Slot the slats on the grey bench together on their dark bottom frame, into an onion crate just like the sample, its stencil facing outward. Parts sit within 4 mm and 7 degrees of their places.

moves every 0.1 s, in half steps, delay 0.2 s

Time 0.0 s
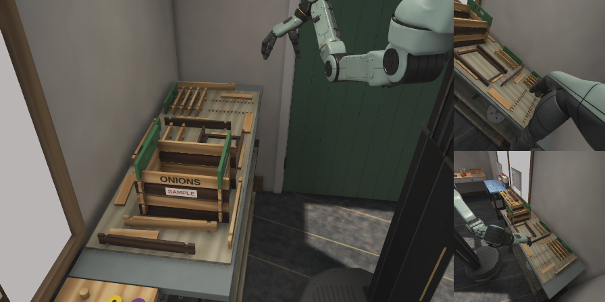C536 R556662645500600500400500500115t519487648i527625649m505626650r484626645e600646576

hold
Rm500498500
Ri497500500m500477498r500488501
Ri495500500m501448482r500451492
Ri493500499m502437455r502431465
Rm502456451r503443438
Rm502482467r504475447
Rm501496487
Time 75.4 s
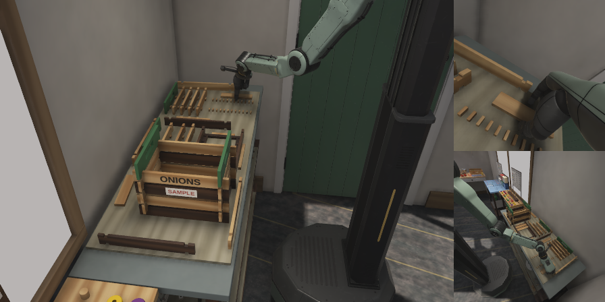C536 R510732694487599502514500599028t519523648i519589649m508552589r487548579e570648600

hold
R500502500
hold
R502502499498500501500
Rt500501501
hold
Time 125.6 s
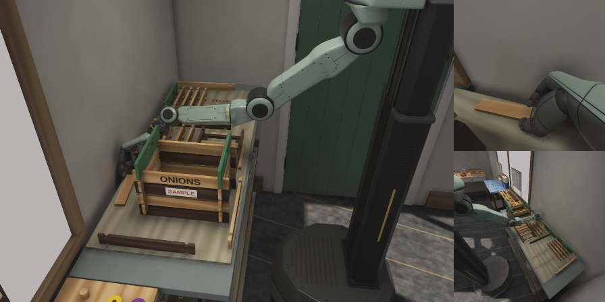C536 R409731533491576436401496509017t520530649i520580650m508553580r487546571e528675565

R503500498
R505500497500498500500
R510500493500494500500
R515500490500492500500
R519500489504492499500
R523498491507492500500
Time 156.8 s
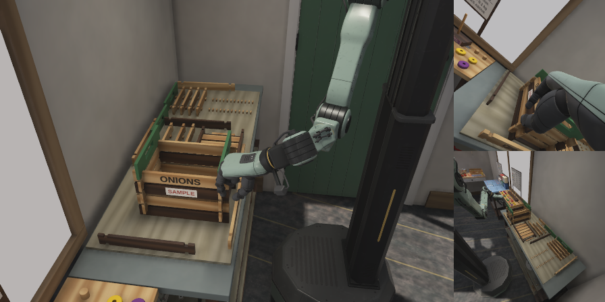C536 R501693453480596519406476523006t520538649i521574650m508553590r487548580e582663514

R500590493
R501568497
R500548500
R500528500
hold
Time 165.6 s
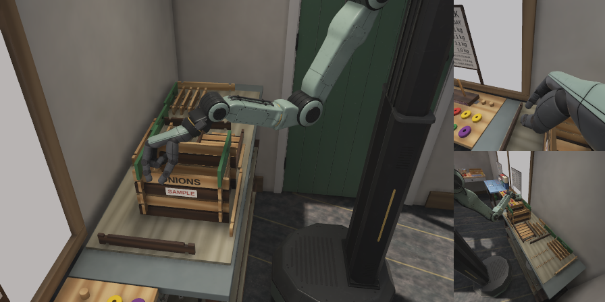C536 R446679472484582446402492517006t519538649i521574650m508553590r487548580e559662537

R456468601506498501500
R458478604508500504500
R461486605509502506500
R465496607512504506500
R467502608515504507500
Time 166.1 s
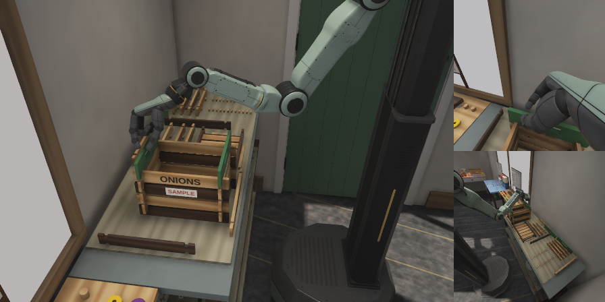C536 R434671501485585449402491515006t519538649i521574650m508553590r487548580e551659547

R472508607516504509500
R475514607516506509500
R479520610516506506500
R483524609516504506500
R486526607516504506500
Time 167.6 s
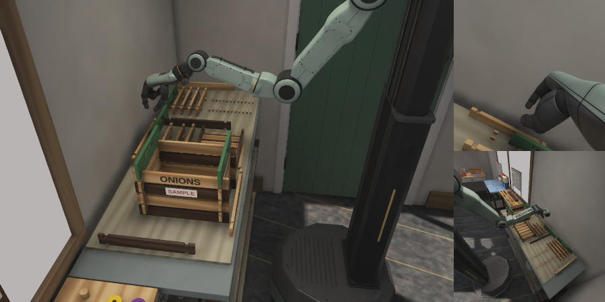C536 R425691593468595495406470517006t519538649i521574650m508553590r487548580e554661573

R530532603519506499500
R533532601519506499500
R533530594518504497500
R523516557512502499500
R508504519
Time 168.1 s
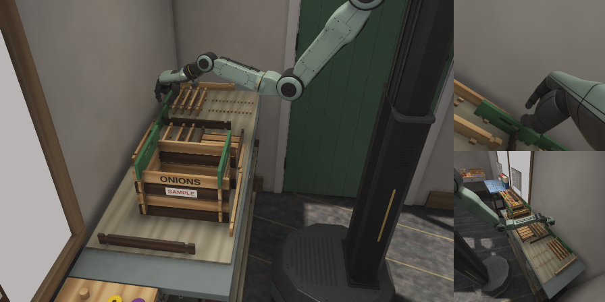C536 R434700621469594512407468516006t519538649i521574650m508553590r487548580e559662579

hold
hold
hold
hold
R520514542508504497500
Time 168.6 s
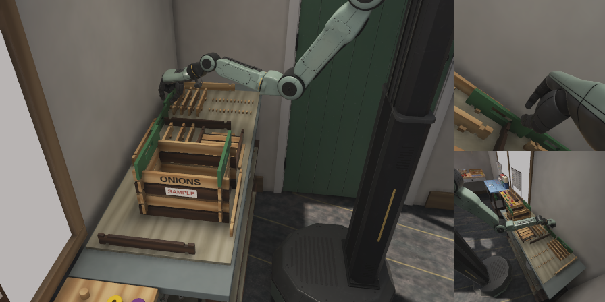C536 R435701624469594514407467516006t519538649i521574650m508553590r487548580e559663580

R540528582515506497500
R550536597517506496500
R553534595518506495500
R558534591520506494500
R560534587520504494500
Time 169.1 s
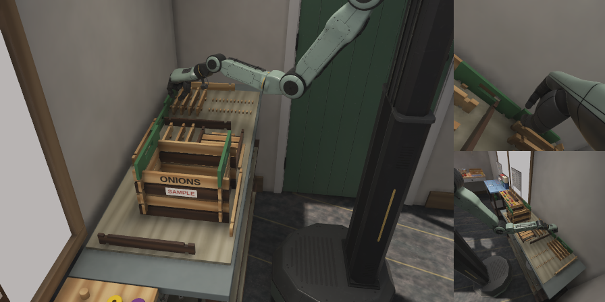C536 R445708644473593527407468516006t519538649i521574650m508553590r487548580e563663584

R560534580519504492500
R559532571516506491500
R551528557514506493500
R542522546511504495500
R534516535508502494500
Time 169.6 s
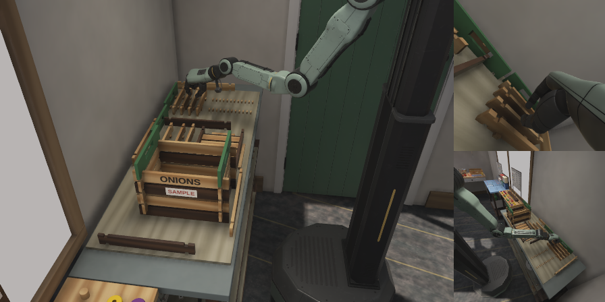C536 R461716666481589542405472515006t519538649i521574650m508553590r487548580e569665588

R527512525507502495500
R515508514
R503502505502500499500
hold
hold
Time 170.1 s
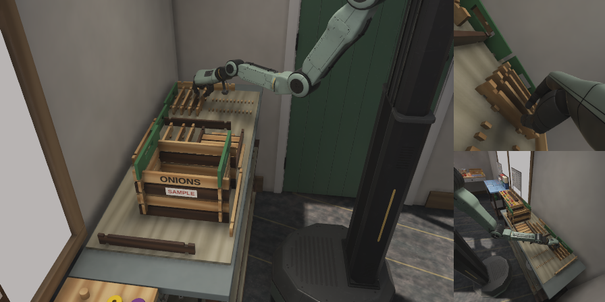C536 R467719672484587547405474515006t519538649i521574650m508553590r487548580e571665589

R499510498
R501520497
R502526499
R500526500
R500522500
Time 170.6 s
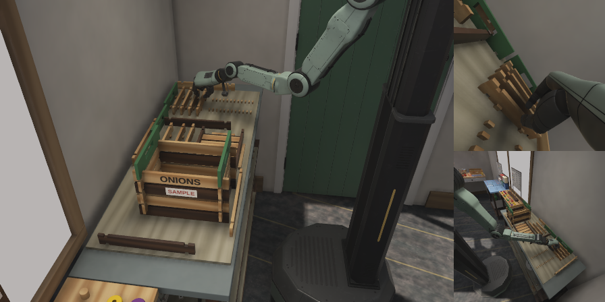C536 R467723672484587547405474515006t519538649i521574650m508553590r487548580e570665589

R500516500
hold
hold
hold
Rt500503500i500496500
Rt500504500i500495500
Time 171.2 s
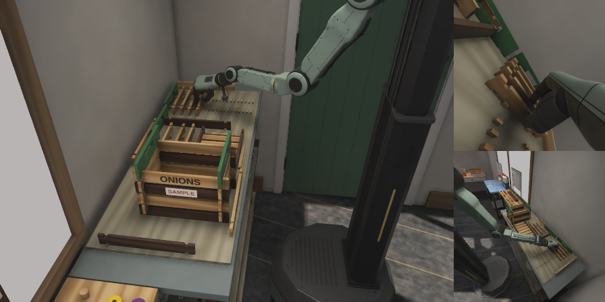C536 R467726672484587547405474515006t519538649i521574650m508553590r487548580e570664590

Rt500504500i500494500
Rt500504500i501494500
Rt500499500
Rt500506498i501494497m500500499r500500499
Rt501512496i502489495m500499496r500500497
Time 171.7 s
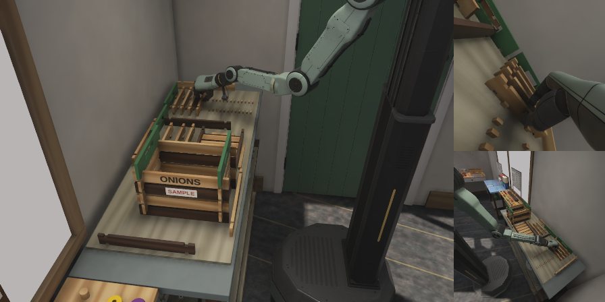C536 R467726672484587547405474515000t519541649i522568651m508553590r487548580e570664590

Rt502518494i503485494r500500496
Rm500500496r500500496
Rm500500496r500500497
Rt501515495m500500496r500500497
Rm500500496r500501497
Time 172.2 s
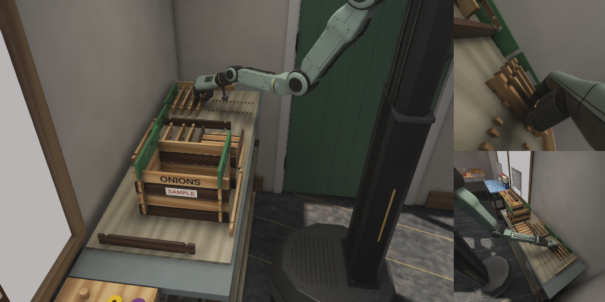C536 R467726672484587547405474515000t520543648i523567650m508552584r487548574e570664590

hold
Rt502515495m500500498r500497499
Rr500497499
Rm500500499r500497499
hold
hold
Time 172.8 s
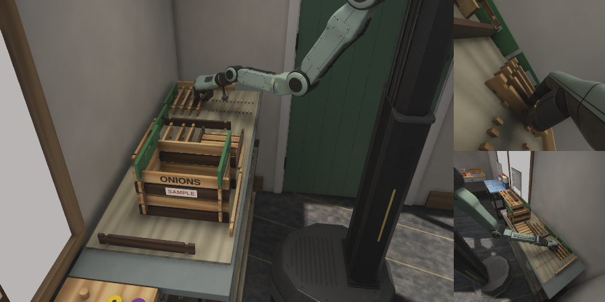C536 R467726672484587547405474515000t520543648i523567650m508552579r487546571e570664590

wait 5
R499480498
R501458497
R505448487500494500500
R511452473500488500500
R518462459502476499500
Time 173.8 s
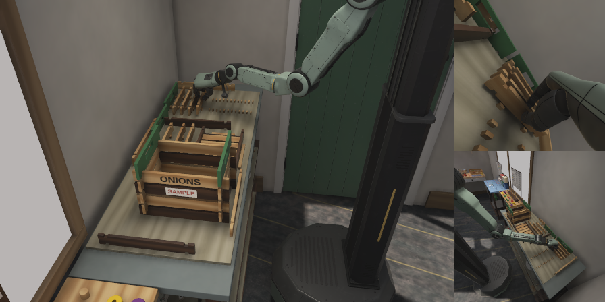C536 R467721671483587547405474515000t520543648i523566650m508552579r487545571e571666588

R524474447501464497500
R527484437501454497500
R529490429502448499500
R533494424499446498500
R533496424499446498500
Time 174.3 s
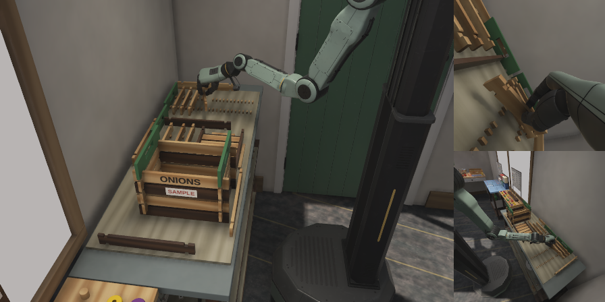C536 R472712657471587541404476484000t520543648i523566650m508552579r487545571e580670583

R531498425499446498500
R531502425499446498500
R529502426501446497500
R529502426499444496500
R528500425499444496500
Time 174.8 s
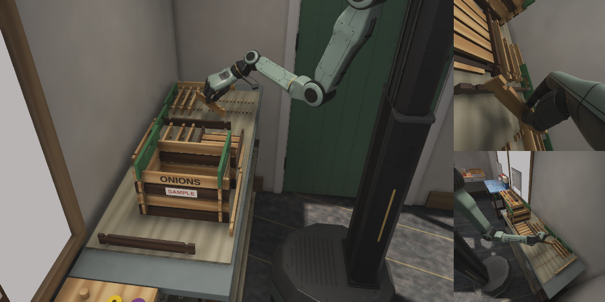C536 R480712635455586523424477439000t520543648i523566650m508552579r487545571e585671581

R529500426498446497500
R528500427498446497500
R526500429501448497500
R524502432501456497500
R521502439498466497500
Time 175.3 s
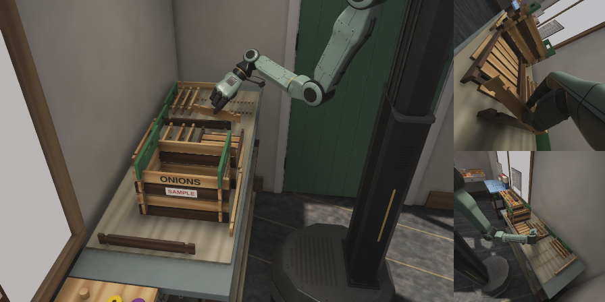C536 R488711614451587500463480409000t520543648i523566650m508552579r487545571e583671582

R518500451498478497500
R514500464499488498500
R508500480
hold
hold
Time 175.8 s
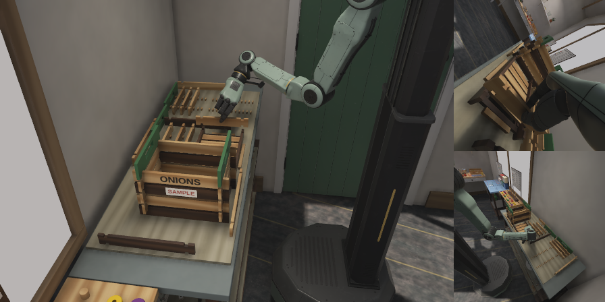C536 R493712600453588490485481403000t520543648i523566650m508552579r487545571e583672579

hold
R500504500499502498500
R499508498497504499500
R499510498498506501500
R499510498500508500500
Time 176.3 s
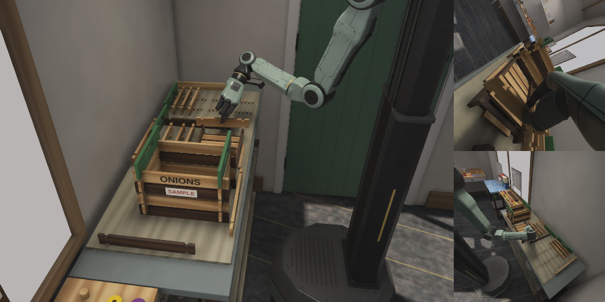C536 R493712600454588490484480403000t520543648i523566650m508552579r487545571e583672579

R500510500500506500500
R500510500
R500510500
R499510498
R500512500
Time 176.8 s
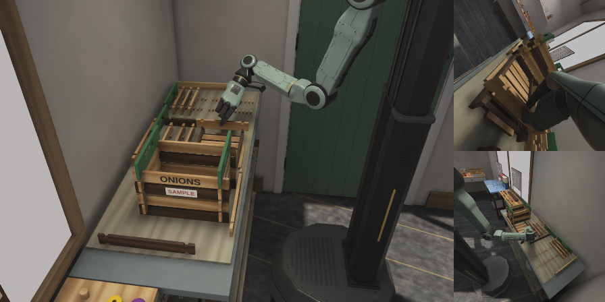C536 R493715600453588491479479404000t520543648i523566650m508552579r487545571e585672577

R500512500
R500510500
R500510500
R500510500
R500510500
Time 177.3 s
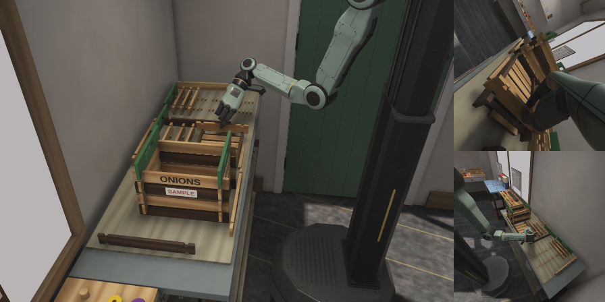C536 R493718599453588491480479404000t520543648i523566650m508552579r487545571e585672577

R500508500
R500506500
R500504500
hold
hold
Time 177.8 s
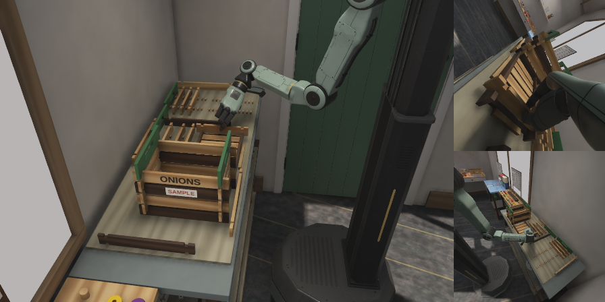C536 R493721599453588491479479404000t520543648i523566650m508552579r487545571e585672577

Rt501509497i501491497
R500504500t500502500i500498500
R500502500t500499500i500501500
hold
R500498500t501499500i500500499
Rt501499500i500501500
R500498500t501496500i500504500
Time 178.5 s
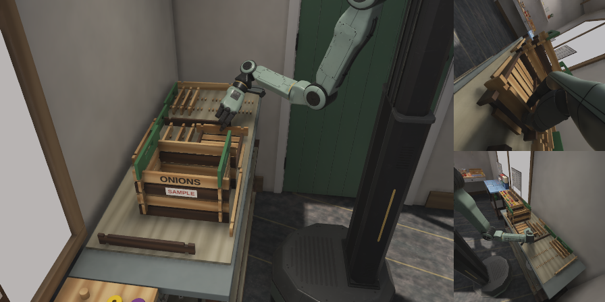C536 R493721600453588491479479404000t519541648i523568650m508552579r487545571e585672577

hold
Rt500498500m500500501r500500501
Ri499503500m500500505r500501505
R500496500t499501500i498502500m500500507r500502507
R500478500m500500507
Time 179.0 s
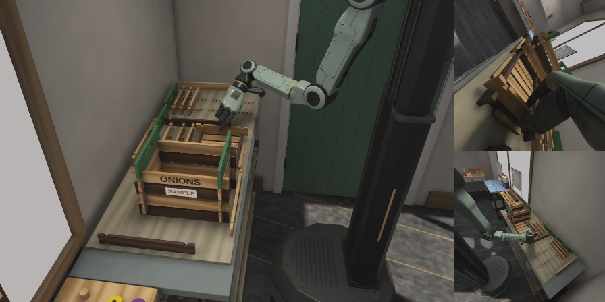C536 R493721600453588491479479404005t520538648i523572650m508552580r487545571e585672577

R498462501500502500500m500500503r500502504
R495460513500504500500m500500503
R488466528497508499500
R477478545494520499500
R470492559492532496500
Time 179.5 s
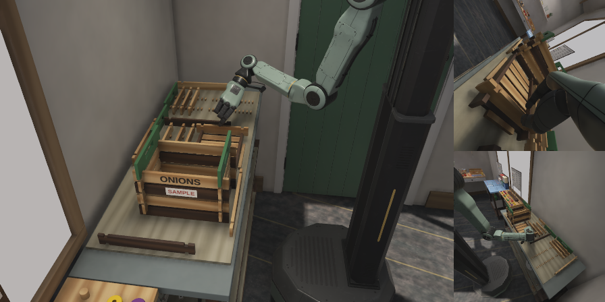C536 R492713602453588492477479405005t519539648i521574650m508552588r487548579e584672579

R466498570492544496500
R463504574491550497500
R463506577489552495500
R461508578489554495500
R461512578492554496500
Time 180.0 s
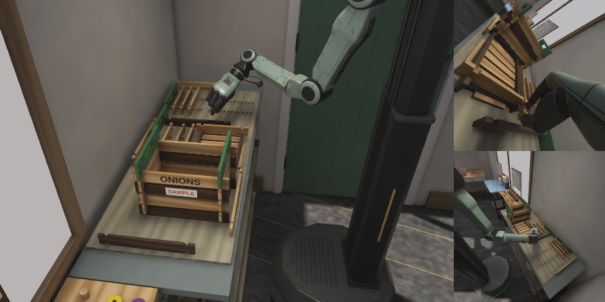C536 R483712620456590501444473422005t519539648i521574650m508552589r487548579e581670585

R461510581492552496500
R461510581491554497500
R461510578491554497500
R461512578492554496500
R460510579492554496500
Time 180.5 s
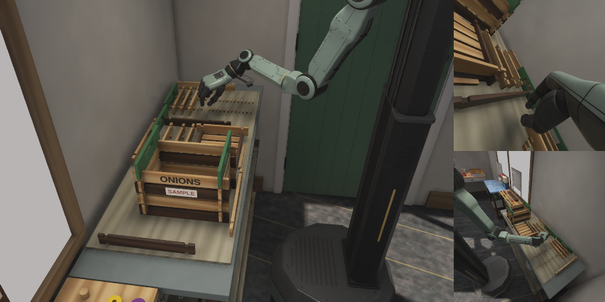C536 R472715642464593512412471462005t519539648i521574650m508552589r487548579e576667590

R460510576492552496500
R462508575492550496500
R466508570495544496500
R469508560498534497500
R475506549499520498500
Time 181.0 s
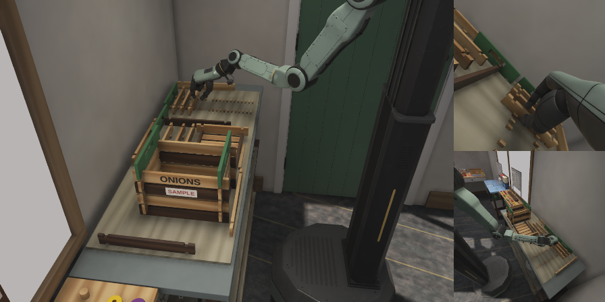C536 R462718664476596517404474510005t519539648i521574650m508552589r487548579e566660597

R482504537500510500500
R491502518
R498500504
R502500499502500499500
hold
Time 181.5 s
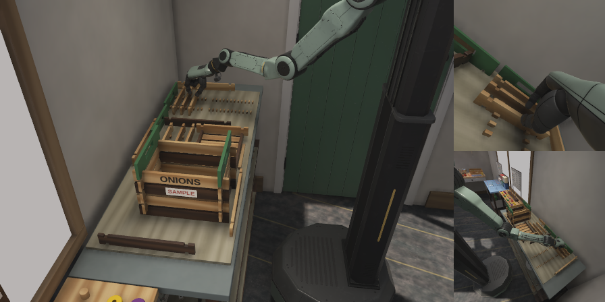C536 R457719674480596518406476523005t519539648i521574650m508552589r487548579e560654603

hold
R500512500
R500522500
R500526500
R500524500
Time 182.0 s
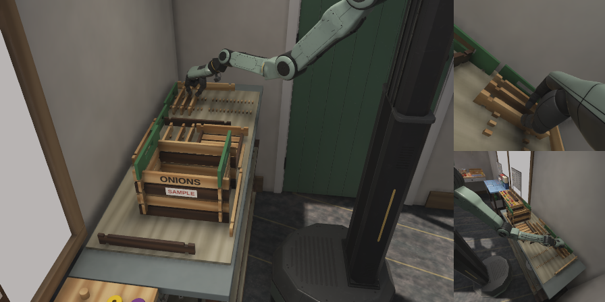C536 R457721674480596518406476523005t519539648i521574650m508552589r487548579e559654603

R500520500
R500514500
R502508499
hold
hold
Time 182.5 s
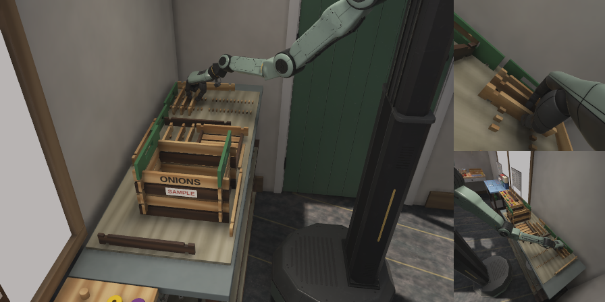C536 R457726674480596518406476523005t519539648i521574650m508552589r487548579e558652604

Rt500503500i500496500
Rt500504500i500495500
Rt500504500i500495500
Rt500504500i501495500
Rt500499500
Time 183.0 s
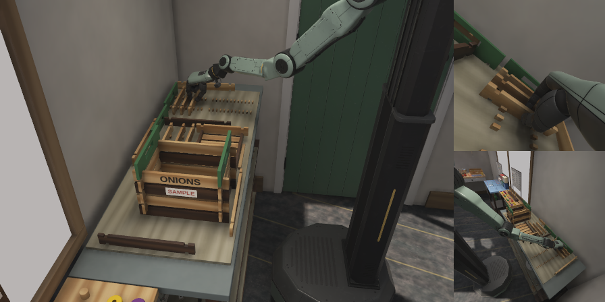C536 R457726674480596518406476523000t519542648i521570650m508552589r487548579e558652604

Rt501505499i501494498
Rt502511496i502488495m500500497r500500497
Rt502517494i502485494m500500496r500500496
Rm500500496
Rm500500496r500500497
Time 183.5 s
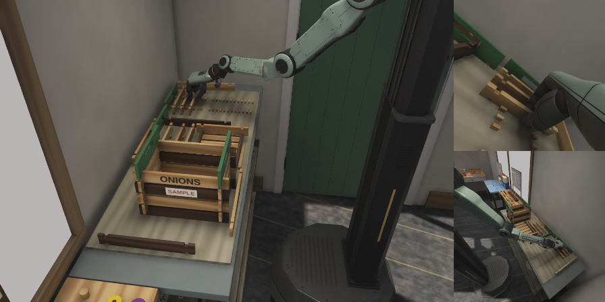C536 R458726674480596518406476523000t520543648i522566650m508552586r487548577e558652604

Rm500500496r500500497
Rm500500496r500500497
Rm500500496r500501497
Rr500497499
Rr500497499
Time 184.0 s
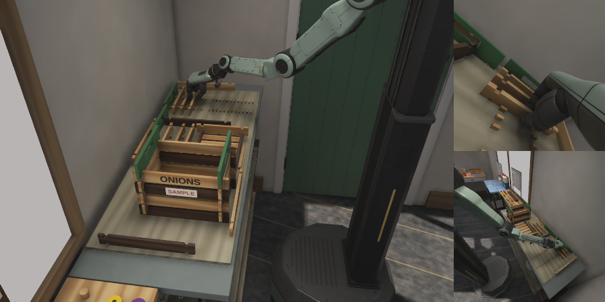C536 R458726674480596518406476523000t519543648i522567650m508552580r487549572e558652604

hold
hold
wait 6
R500480500
R499458498
R501438494500498500500
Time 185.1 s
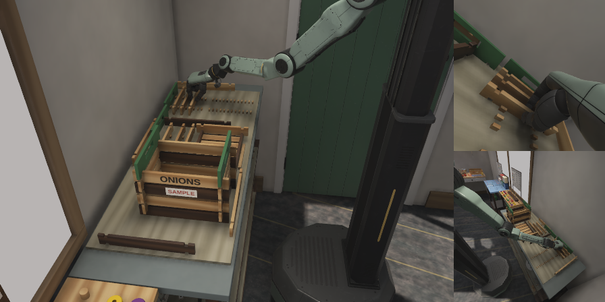C536 R458726674480596518406476523000t519543648i522567650m508552579r487546571e558653604

R504428485500494500500
R507430468500486500500
R510438447499480498500
R515454424501472497500
R519470404501464497500
